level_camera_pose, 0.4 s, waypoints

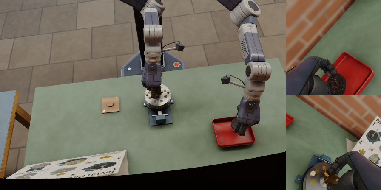R -24 901 536, 1 100 0, -11 0 -99, 21, tips 14 32 124, 25 62 126, 6 72 125, -9 40 59, -21 40 54. L 294 966 397, 0 100 0, 22 0 98, 48, tips 15 -16 124, 24 -78 126, 6 -79 125, -10 -43 56, -22 -42 51. Base. Camera 1023, -8 87 49, 100 9 0
R494725384501600500489500401021t500500500i500500500m500500500r500500500l500500500 L573742349500600500522500598048t500500500i500500500m500500500r500500500l500500500 B500500500

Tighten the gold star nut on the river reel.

R494725384500600500422501437003t505514496i497490496m500496498r499502497l500501498 L573741349500600500522500598033t501480497i499508499m500511497
